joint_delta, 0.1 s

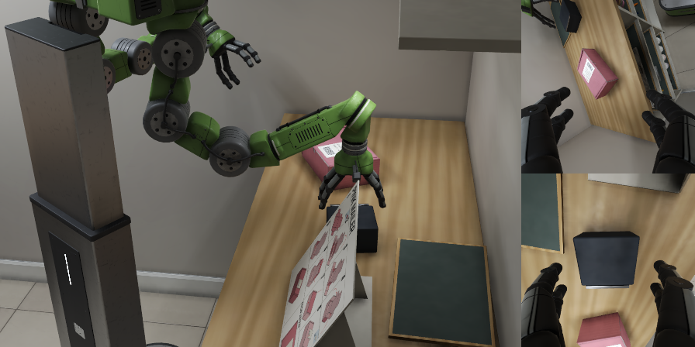R joints 46 -15 58 72 70 -152 -114, 375 -458 987, 8 7 -99, -70 71 0, 126, tips 18 -74 147, 18 74 147, -18 74 146, -18 -74 146. L joints 14 2 75 31 96 -131 -35, 582 134 1115, 13 -70 -70, -6 70 -72, 110, tips 18 63 146, 18 -63 147, -18 -62 146, -18 62 146. Torso joints 819. Base. Camera -886 -1420 1931, 62 62 -48, 70 -71 -3

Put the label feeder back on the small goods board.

R500509474511484518483500t500501500i500500499m500499500r500500500 L500500500500500500500499t500500500i500500500m500500500r500500500 B500500500
